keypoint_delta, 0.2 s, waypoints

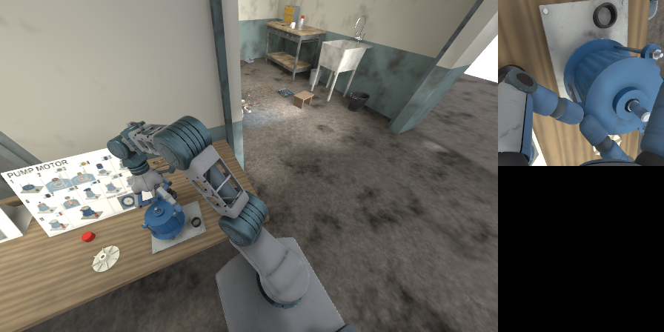R -365 599 350, 9 98 -20, -48 -13 -87, 2, tips 0 -10 127, 126 0 136, 0 11 128, -126 0 136. Base. Camera 734, 0 74 67, 100 0 0

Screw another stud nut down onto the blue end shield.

R500501502504498489496503508t500502499i500500500m500495496r500500500 B500500500
